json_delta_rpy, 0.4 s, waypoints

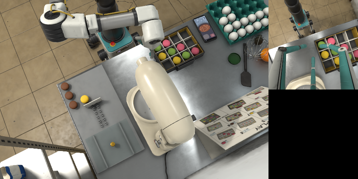R 509 25 102, -25 12 -96, 76 63 -12, 56, tips 0 -35 199, 30 17 199, -30 17 199. Base. Camera 966 -275 1189, -26 11 -96, 48 87 -3

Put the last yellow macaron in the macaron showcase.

{"arm": {"position": {"x": -13.0, "y": -153.5, "z": -0.1}, "rotation": {"roll": 0.9, "pitch": -4.7, "yaw": 29.4}, "thumb": {"thumb_x": 0.0, "thumb_y": -0.4, "thumb_z": 0.0}, "index": {"index_x": 0.2, "index_y": 0.2, "index_z": 0.1}, "middle": {"middle_x": 0.0, "middle_y": -0.1, "middle_z": -0.1}}, "base": {"forward": 0.0, "left": 0.1, "turn_left": 0.0}}
